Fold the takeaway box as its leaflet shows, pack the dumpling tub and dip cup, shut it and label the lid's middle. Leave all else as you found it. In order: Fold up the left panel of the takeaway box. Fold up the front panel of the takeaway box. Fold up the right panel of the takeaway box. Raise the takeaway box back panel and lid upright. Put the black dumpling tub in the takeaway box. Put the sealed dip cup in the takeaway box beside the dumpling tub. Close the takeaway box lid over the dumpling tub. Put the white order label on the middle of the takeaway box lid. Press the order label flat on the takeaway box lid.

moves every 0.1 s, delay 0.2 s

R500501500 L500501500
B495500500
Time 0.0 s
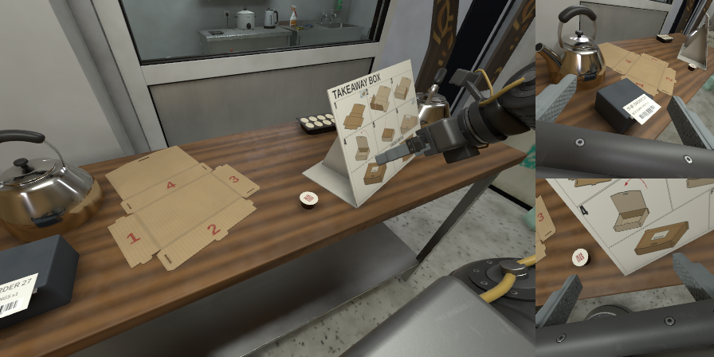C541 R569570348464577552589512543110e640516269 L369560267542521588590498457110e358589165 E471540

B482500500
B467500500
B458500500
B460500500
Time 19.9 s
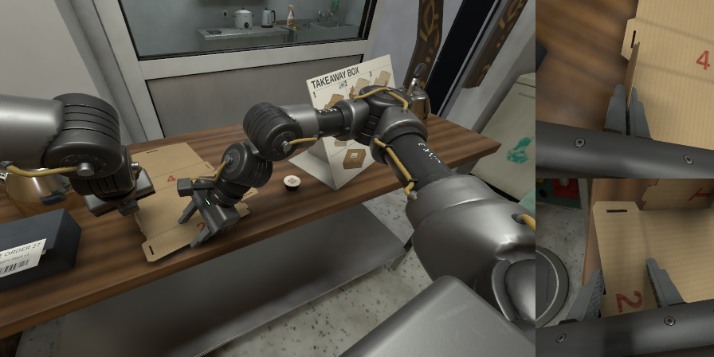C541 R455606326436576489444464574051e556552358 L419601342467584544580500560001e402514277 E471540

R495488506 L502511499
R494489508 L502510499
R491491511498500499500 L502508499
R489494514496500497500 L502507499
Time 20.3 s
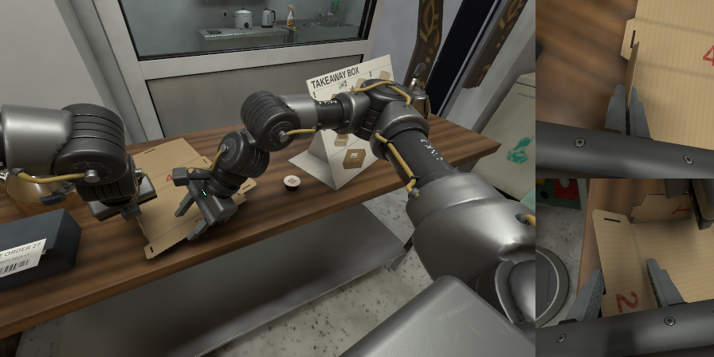C541 R454602327437577488443465574051e555549358 L418604342466583544579500561001e402516278 E471540

R487497516492501494500
R487500517489501491500
R487501517487501489500
R489502516488501490500
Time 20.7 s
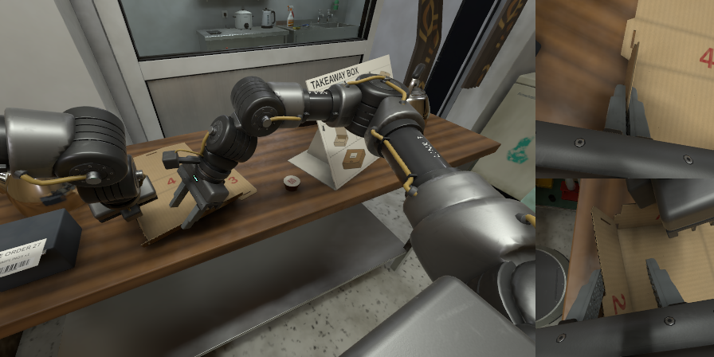C541 R450599333442579481441475577051e552547358 L418606343467583544579500561001e402517279 E471540

R491503513492501494500
R494503510
R497503506
hold
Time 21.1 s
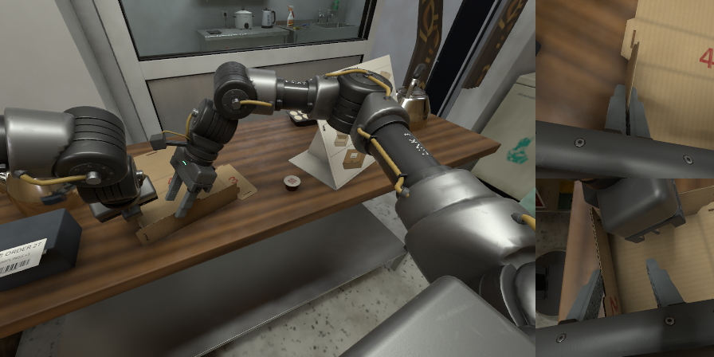C541 R446598338451581469439494579051e543544357 L419605343467583544579500561001e402517279 E471540

hold
R506493500
R514483499
R517475504499504500500
R516476511498508500500
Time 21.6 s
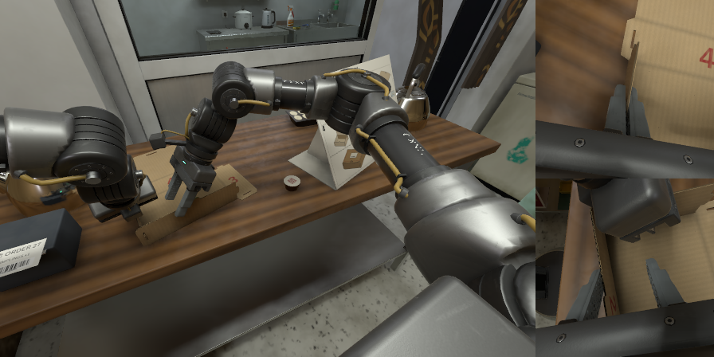C541 R446597338451582469439494579050e543544357 L419605343467584544579500561001e402517279 E471540

R512485517496513500500 L501506500499501500500
R509495519495517501520
R507502520494519501500
R507504521494519501500
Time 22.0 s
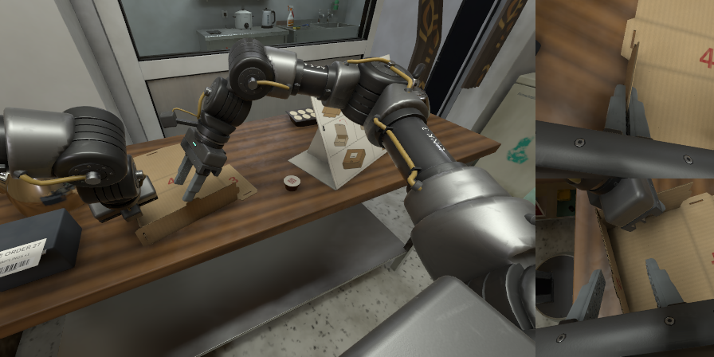C541 R453588342448581473448495585050e551540357 L419605343467584544579500561001e402517279 E471540

R507504520494518500500
R507504520495518500500
R507504520495519501500
R507505520495519501500
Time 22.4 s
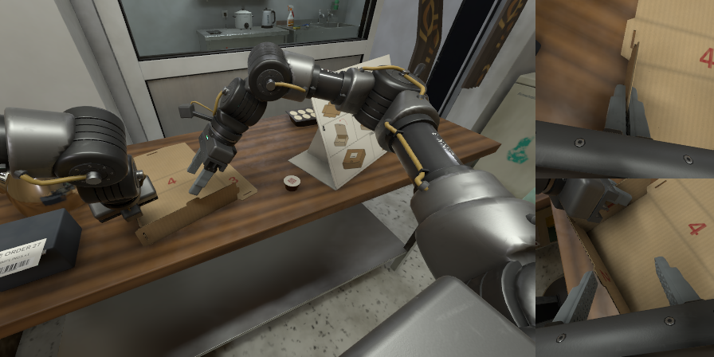C541 R455588349441578480470502595070e558544357 L419605343467584544579500561001e402517279 E471540

R508505520494518501500
R508504520494518501500
R508504520495519501500e513502499
R507504520495519500500e510500499
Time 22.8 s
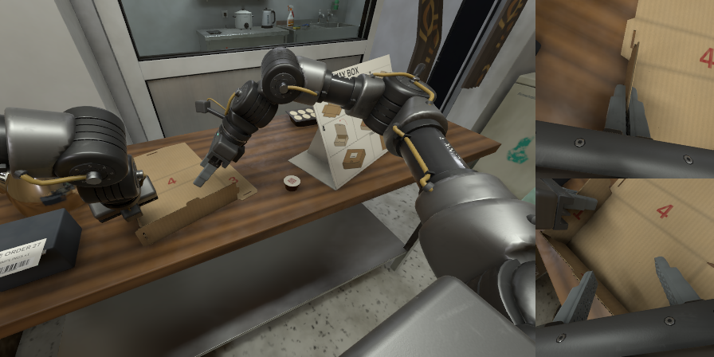C541 R459590358436576491499510599070e564547357 L419605343467584544579500561001e402517279 E471540

R508504520494519500500e508501499
R508505520494519501500e508503499
R508505520495518501500
R509505520495519501500
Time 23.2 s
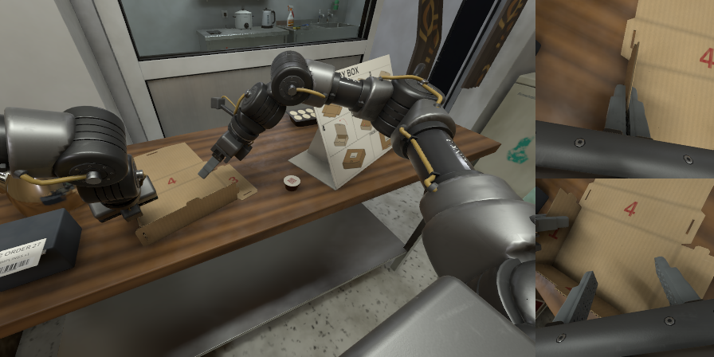C541 R462591366435576503525518595070e568548357 L419605343467584544579500561001e402517279 E471540

R509504521495519500500
R509504521494519500500
R508505520494518501500
R509507519495518501500
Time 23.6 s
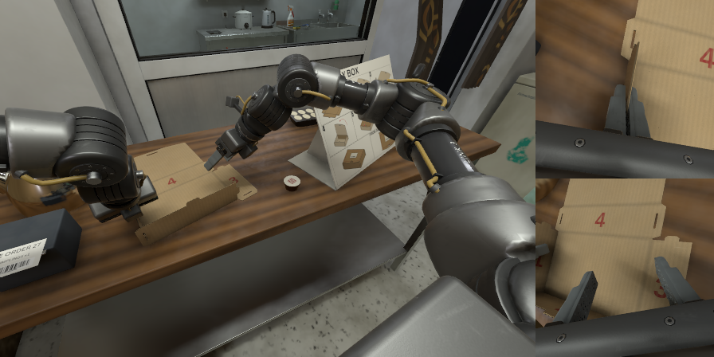C541 R466592374436575514549525584070e571549356 L419605343467584544579500561001e402517279 E471540

R509510519495518500500
R508515517495516500500
R505522512497511500500
R503527507499506500500
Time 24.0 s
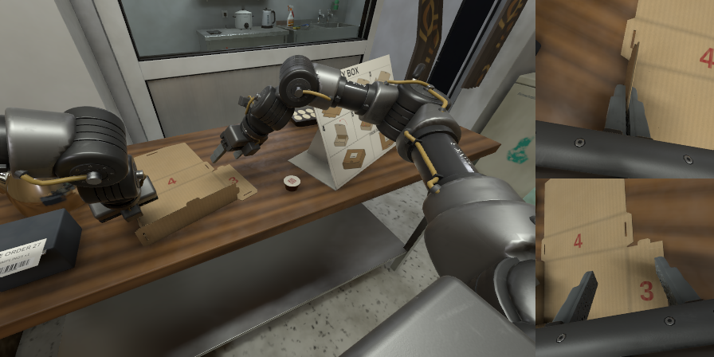C541 R469594381439576523566531569070e571550356 L419605343467584544579500561001e402517279 E471540

R501520503500503500500
hold
hold
hold
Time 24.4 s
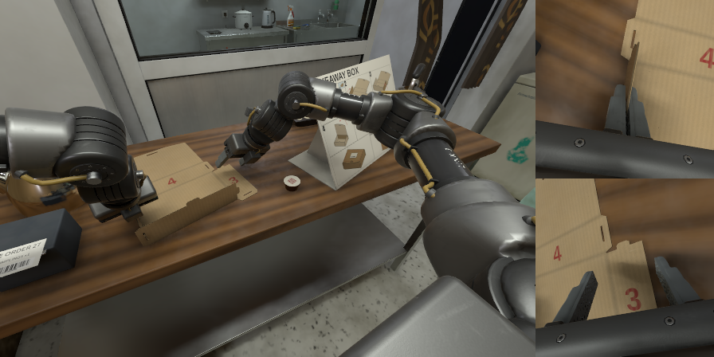C541 R472602385443577528575534557070e571555357 L419605343467584544579500561001e402517279 E471540

hold
R496505501 L501500500
R493508501 L501494500
R493509499 L500491500
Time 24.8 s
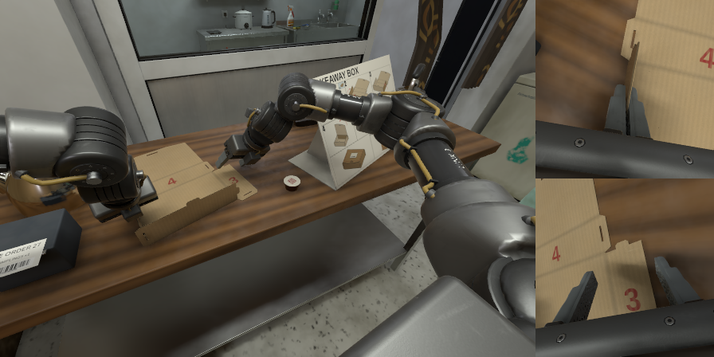C541 R472603385443577529575534557070e571555357 L419605343467584544579500561001e402517279 E471540

R495506497 L499492499
R495503495 L500497499
R493501494
R493498495 L500503500
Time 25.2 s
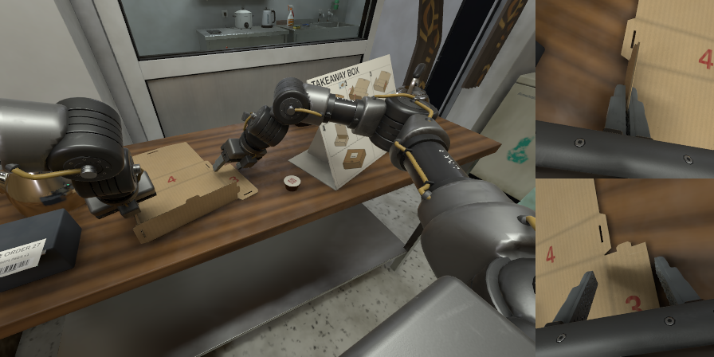C541 R469606384443577529575534557070e569556357 L419602342467584543580500560001e402515278 E471540

R493495495 L500505500
R493491495 L502507501
R494489494 L503508501
R492488493 L503508502
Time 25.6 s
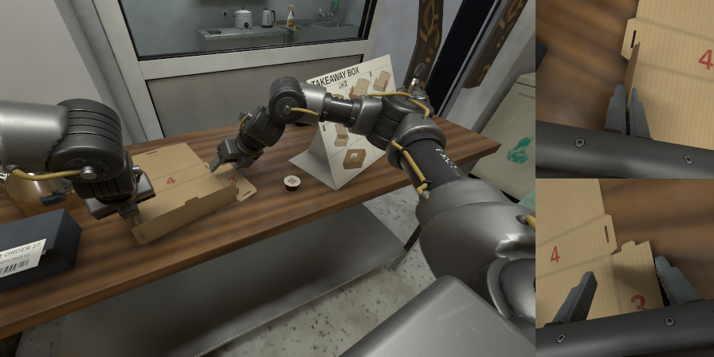C541 R467604383444577530575533557071e567556357 L418603342466584543580501561001e402516278 E471540

R490490492 L503506502
R487493490500499499500 L503506502
R485496488503499496500 L503506501
R484499487506499492500e469481500
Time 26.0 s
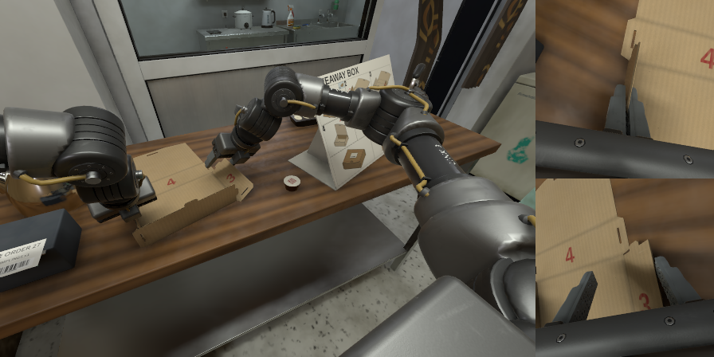C541 R465599381444577530576533557071e565552357 L418605342466584543580501561001e402517279 E471540

R482501487508500489500e460474498 L502506501
R483502488509500487500e454467494
R486502490510500487500e456467491
R489502492507500491500e470476492
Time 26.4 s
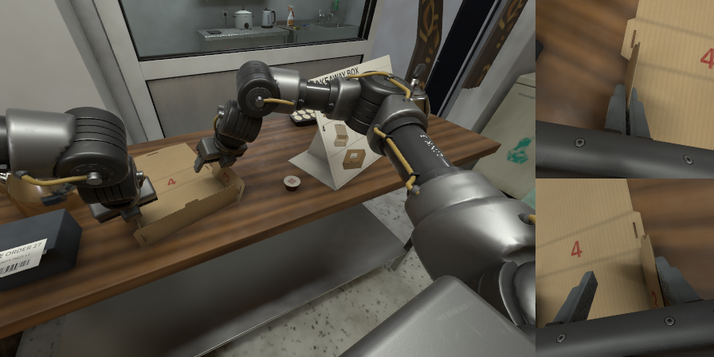C541 R458599376454580537578518560070e553546358 L418606342466584543580501561001e402518279 E471540

R492501495e482484494
R496501498
hold
hold
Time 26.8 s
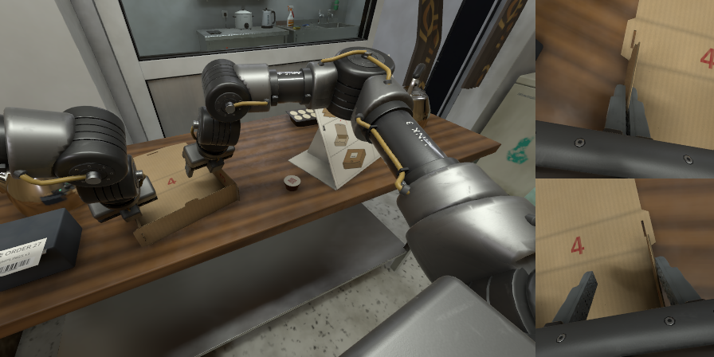C541 R455598374463582544580504560071e540535355 L418605342466584543580501561001e402517279 E471540

R503491503e508487498
R508480509499498501500e515478496
R507475518500494501500
R500479525500490501500
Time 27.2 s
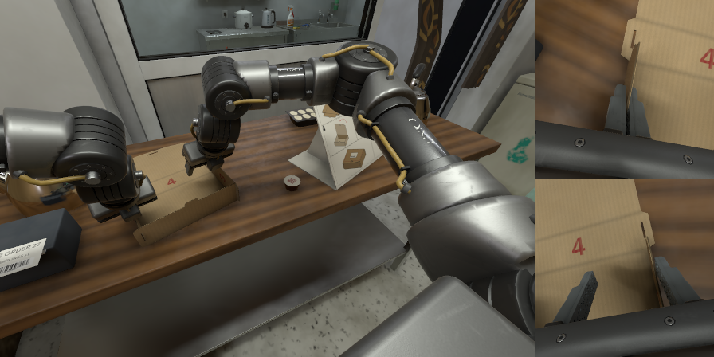C541 R456596374462582543579505561070e540533354 L418605342466584543580501561001e402517279 E471540

R492488532501485501500
R487496536501482501460
R486501538502480502460
R486502538502480502460
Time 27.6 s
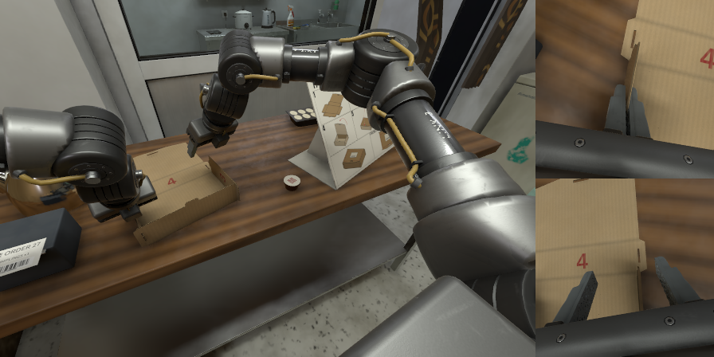C541 R455588385455581537568505573070e546529354 L418605342466584543580501561001e402517279 E471540

R487502537502480502460
R487504534502480502460
R489507530502479502468
R491510526502480502500 L501506501500501499500
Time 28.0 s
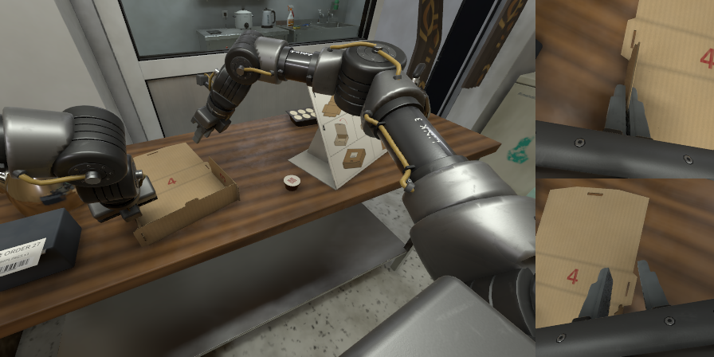C541 R450588398445580526549505587032e544533355 L418605342466584543580501561001e402517279 E471540

R495513521501480502500 L501505501501501498500
R498517516501480502500 L501503501502500496500
R500519511502480502500 L500501500503500495500
R503522506502481502500 L499500499504500494500
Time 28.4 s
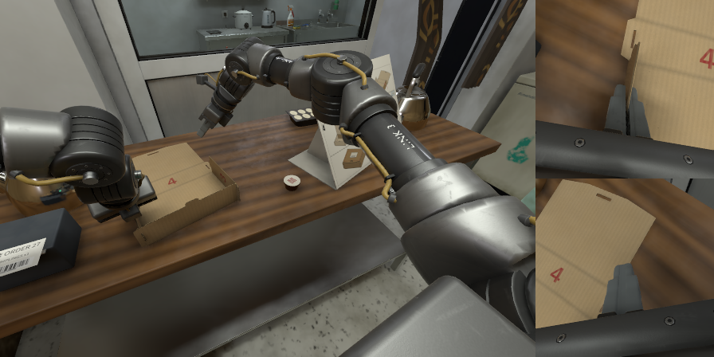C541 R446592409437578508517504598000e532537354 L418605342468584544580499560001e401517279 E471540

R506523500502482501500 L499500499505501493500
R508525496502483501500 L499500499506500492500e480500488
R508524493502485501500 L499501499505500493500
R508521492501488501500 L499501499504500494500
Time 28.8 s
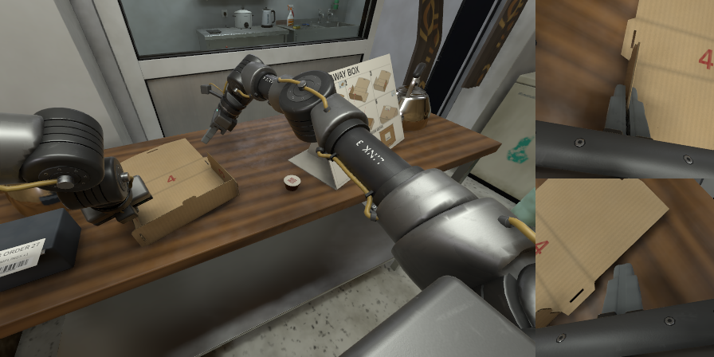C541 R448600411436576493490501600000e521545351 L418605342475583549580489560001e395518275 E471540

R505513496500493501500 L500501499503500496500
R502506498
hold
hold
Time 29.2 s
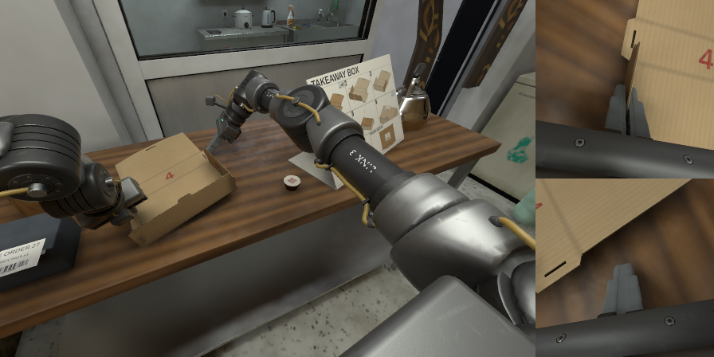C541 R451607409436575484476500597000e520551351 L418605341480582554578480559001e389519272 E471540

hold
hold
R493501495
R486502489
R482502486
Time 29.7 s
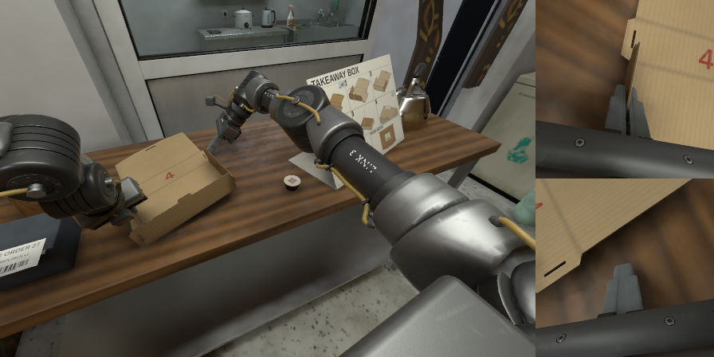C541 R450607409436575484476500597000e520551351 L418605341480582554578480559001e389519272 E471540

R483502486
R489500491 L500501500498500502500
R496498496 L501501501496500504500
R501498499 L502501501495500506500
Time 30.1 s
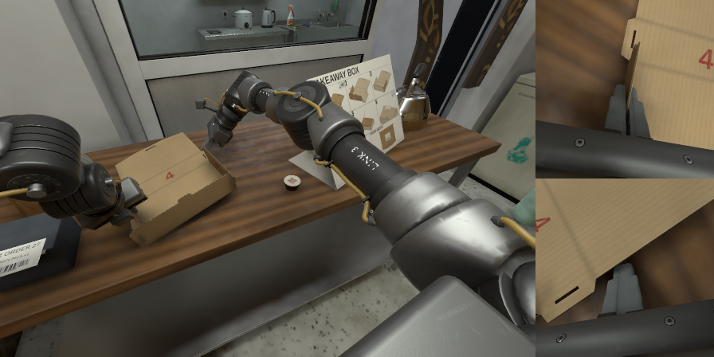C541 R444607403436575484476500597000e520549351 L418605341480582554578480559001e389519272 E471540

R502499498 L502501502495500507500
R504495495 L502503501495500507500
R506490491 L501504501495500506500
R507487488 L501505501496500505500
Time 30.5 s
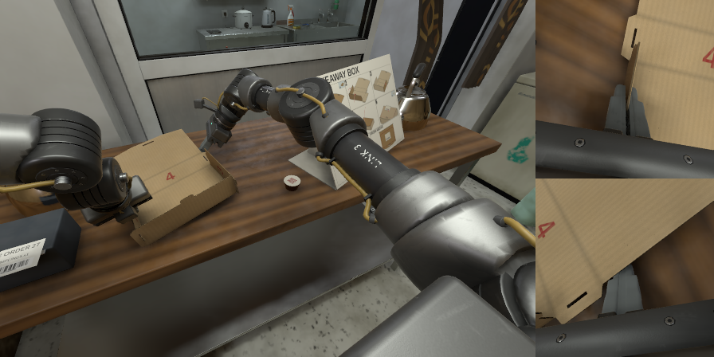C541 R444606403436575484476500597000e521548351 L418605342473583548580491560001e395517275 E471540

R508487487 L500506501496500504500
R509489486 L500506501
R510491484
R510493483
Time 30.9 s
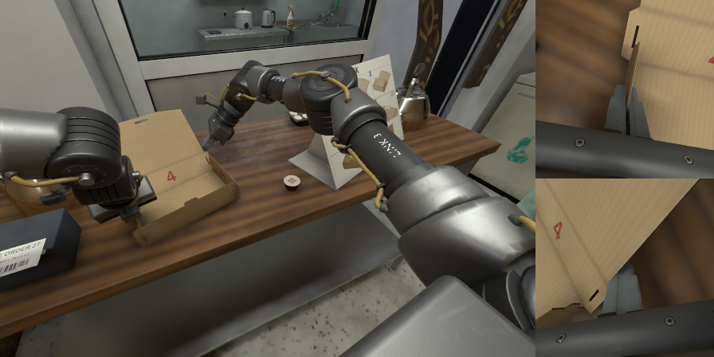C541 R447601399436575485477500597000e529542354 L419605342468584545580499559001e400517278 E471540

R511495482 L500506501499499500500
R511498482
R511500482e526501503
R509501485
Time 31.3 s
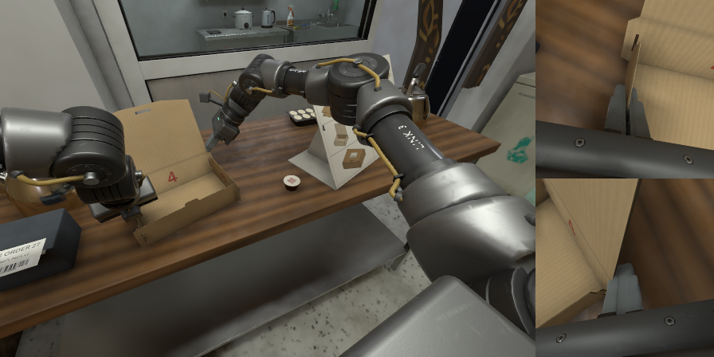C541 R452598393436575485477500597000e541538356 L419605342467584544580500560001e401517279 E471540

R506502489
hold
R498503499 L499506501
R486505514
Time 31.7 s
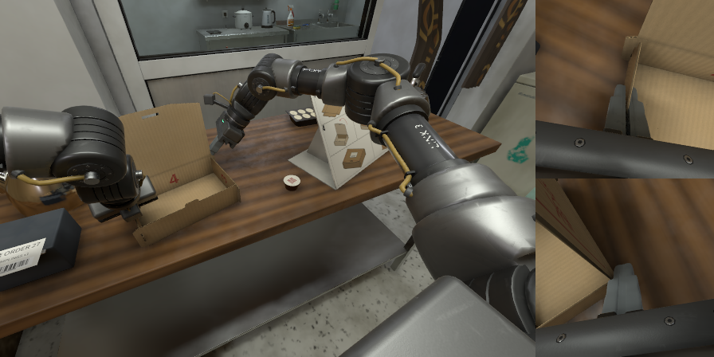C541 R455597388436575485477499597000e549539356 L419605342467584544580500559001e401517279 E471540

R476508528
R479507524
R490505511
hold
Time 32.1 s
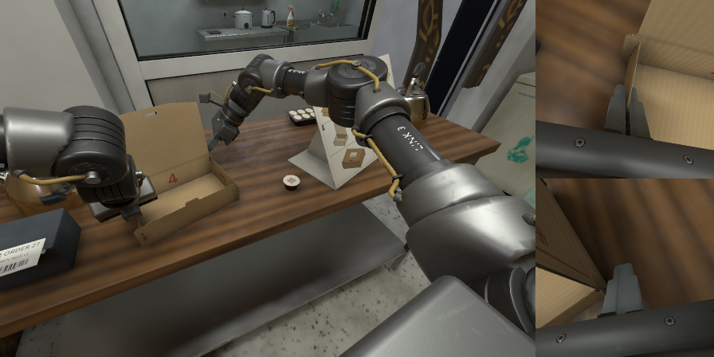C541 R450599394436575484476500597000e540539356 L419605342467584544580500560001e402517279 E471540

hold
hold
hold
hold
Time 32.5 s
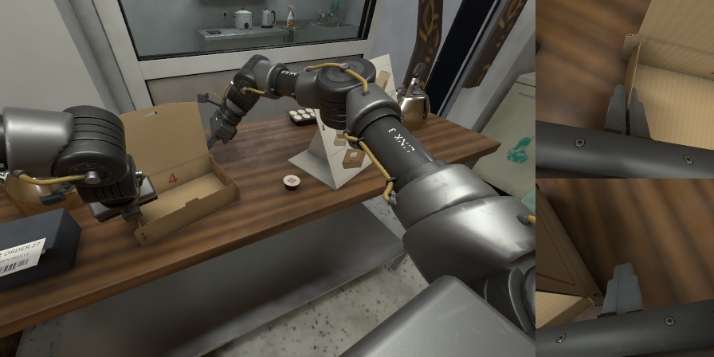C541 R449599395436575484476500597000e536540355 L418605342467584544580500560001e401517279 E471540

R498502501
hold
hold
hold
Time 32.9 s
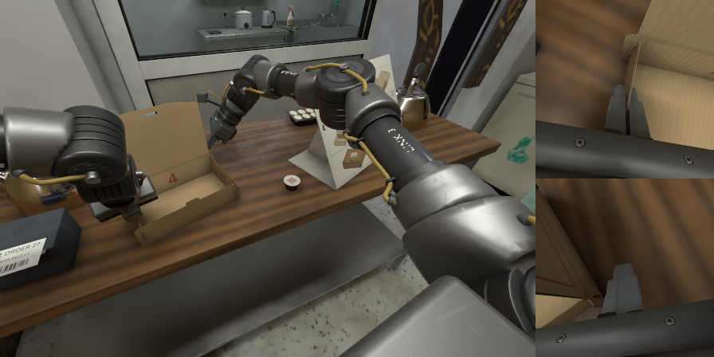C541 R449599395436575484476500597000e536540355 L419605342467584544580500560001e402517279 E471540

L500506500500500500529
hold
hold
hold
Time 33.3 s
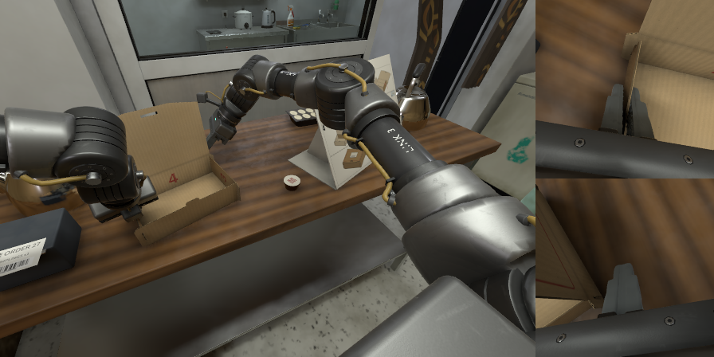C541 R449599395436575484476500597000e536540355 L419606342467584544580500560014e402517279 E471540

R502499500 L500498499
R508492503 L500488500
R515484508 L500477500
R521476510 L500465500
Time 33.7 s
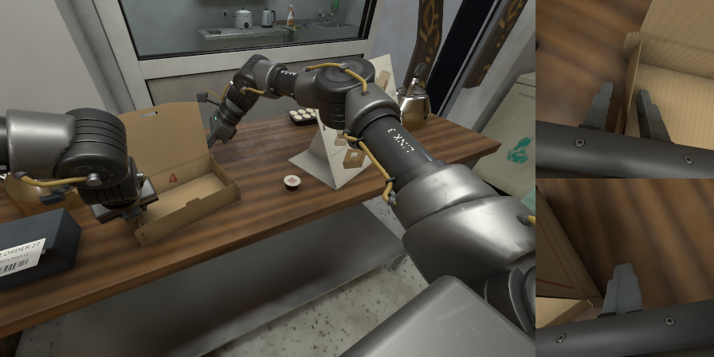C541 R449599395436575484476500597000e536540355 L419606342467584544580500560030e402517279 E471540

R524470510500501500500 L499459497500501500500
R523463503500504500500 L494454491501502500500e494468476
R520457494500507500500 L489454483501504500500
R517453485500509500500 L484454477502505501500
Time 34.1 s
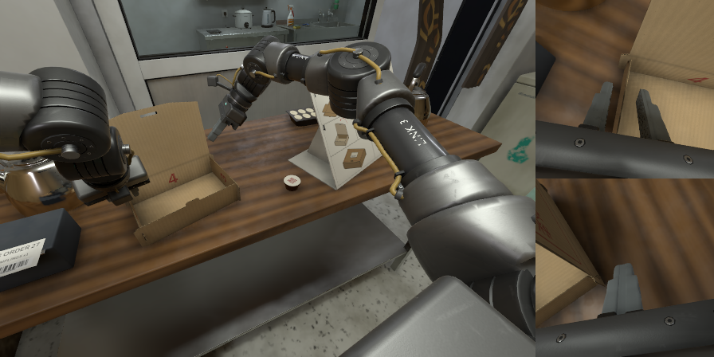C541 R458588400436575485477500597000e540534354 L418591342467584544580500560030e402510274 E471540

R515453480500511500500 L482457474502506501500e481469457
R513454479500512500500 L482460475502506501500e486468454
R513455480500512500500 L484464477502506501500e487474457
R513455480500511500500 L487470481502505501500
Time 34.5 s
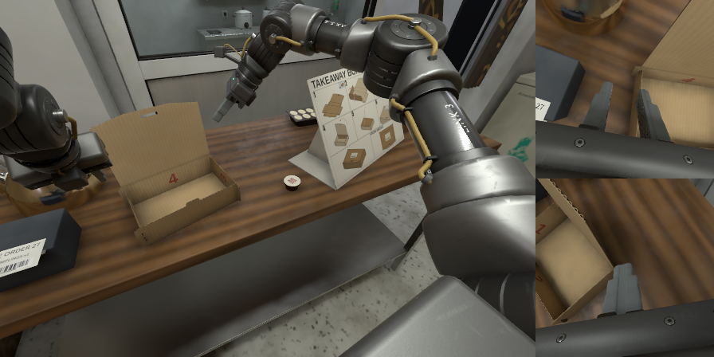C541 R465569394434575494491500600000e555524352 L412572333470582549585499553030e395497260 E471540

R513455480500511500500 L489477485501504501500
R512457482500511500500 L493487491
R511461483500510500500 L497496496
R510468486499508500500
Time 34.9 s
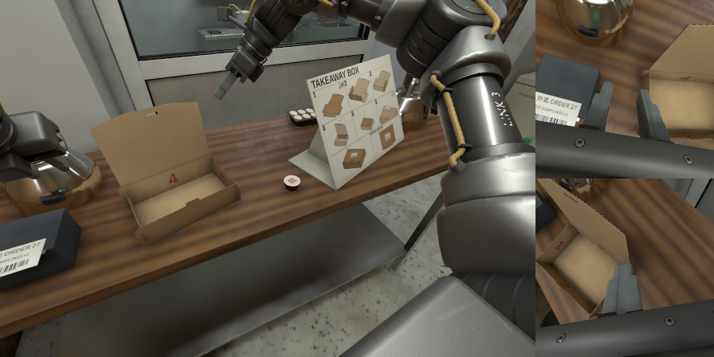C541 R470550386434575506508499600000e566515348 L407560325472580553588499547030e389489245 E471540

R508475489499506500500
R504486493
R501496497500501500500
hold
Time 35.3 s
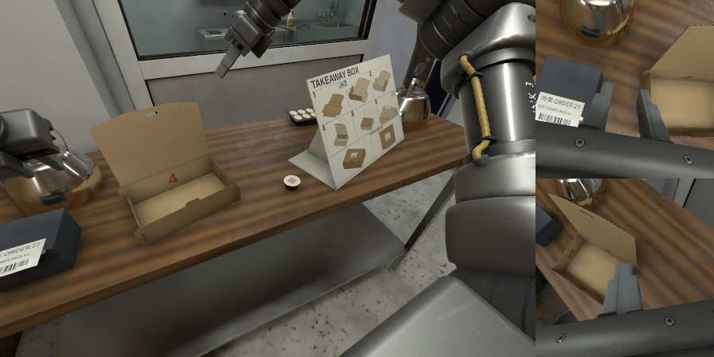C541 R474537380435575513519500598000e570508343 L407560325472580553588500547030e389488243 E471540

hold
hold
hold
hold
